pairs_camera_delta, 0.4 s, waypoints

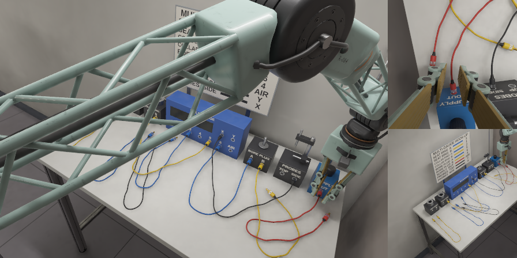R 432 216 858, -9 78 62, -68 -50 53, 26. Base. Camera 754, 8 -78 -62

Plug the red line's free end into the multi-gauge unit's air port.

position x=+39 y=+22 z=-23 rotation rx=-0.1 ry=+2.1 rz=+0.4
